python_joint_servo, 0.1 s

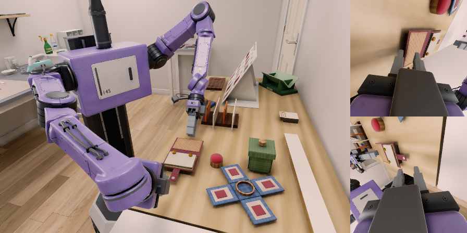R joints 90 15 77 22 11 -131 25, 614 -158 891, -38 60 -71, 38 -60 -71, 26. L joints 145 38 13 133 -68 6 81, 442 119 845, 37 -60 -71, 38 -60 71, 26. Torso joints 658. Base. Camera 961 -382 1303, -68 56 -47, 66 75 -5
right.servo_j([1.562, 0.254, 1.338, 0.377, 0.189, -2.283, 0.434])
right.gripper.move(0.026)
left.servo_j([2.525, 0.657, 0.225, 2.325, -1.195, 0.113, 1.414])
left.gripper.move(0.026)
torso.move(0.658)
base.move(0.000, 0.000, 0.000)

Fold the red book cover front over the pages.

right.servo_j([1.561, 0.250, 1.339, 0.368, 0.192, -2.289, 0.435])
left.servo_j([2.500, 0.609, 0.231, 2.311, -1.181, 0.156, 1.402])
